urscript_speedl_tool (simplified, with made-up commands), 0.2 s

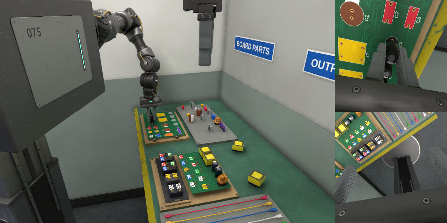R 75 75 441, 0 100 0, -20 0 -98, 110. L -100 512 1040, 0 100 1, -98 0 -19, 17. Base. Camera 564, -1 42 91, 100 3 0

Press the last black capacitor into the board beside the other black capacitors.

right: speedl(in_tool([0.000, 0.000, 0.000, 0.00, 0.00, 0.00]), a=5)
right: rq_move(0)
left: speedl(in_tool([0.001, 0.002, 0.020, 0.00, 0.00, -0.07]), a=5)
left: rq_move(255)
set_base([0.000, 0.000, 0.00])
